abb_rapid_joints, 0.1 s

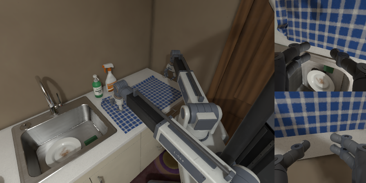R joints 85 98 156 2 -87 -39, 114 -785 1013, 5 -18 -98, 70 -70 17, 36, tips 0 -27 145, 12 26 147, -12 26 146. L joints -48 96 194 1 -71 2, 526 -363 1017, 27 -32 -91, -64 65 -42, 36, tips 0 27 145, 12 -26 147, -12 -26 147. Torso joints 666. Camera 323 340 1675, 6 -80 -60, -100 -7 -1
T_ROB_R: MoveAbsJ [84.9,97.7,155.7,2.0,-86.9,-39.4], vmax, fine, tool0;
T_ROB_R: g_MoveTo 36.3;
T_ROB_R: Set_thumb [0.0,-27.4,145.1];
T_ROB_R: Set_index [11.5,26.2,146.6];
T_ROB_R: Set_middle [-11.5,25.8,146.4];
T_ROB_L: MoveAbsJ [-47.8,95.9,194.2,1.3,-71.1,1.9], vmax, fine, tool0;
T_ROB_L: g_MoveTo 36.1;
T_ROB_L: Set_thumb [0.0,27.2,145.4];
T_ROB_L: Set_index [11.5,-26.2,146.9];
T_ROB_L: Set_middle [-11.5,-25.8,147.0];
Set_torso [666.3];

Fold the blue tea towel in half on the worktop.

T_ROB_R: MoveAbsJ [88.4,97.5,132.8,1.6,-91.4,-42.4], vmax, fine, tool0;
T_ROB_R: g_MoveTo 36.5;
T_ROB_R: Set_thumb [0.0,-27.5,145.1];
T_ROB_R: Set_index [11.5,26.3,146.6];
T_ROB_R: Set_middle [-11.5,25.1,147.0];
T_ROB_L: MoveAbsJ [-47.2,96.5,186.1,1.3,-81.8,1.6], vmax, fine, tool0;
T_ROB_L: g_MoveTo 36.2;
T_ROB_L: Set_index [11.5,-26.3,146.8];
T_ROB_L: Set_middle [-11.5,-25.9,147.0];
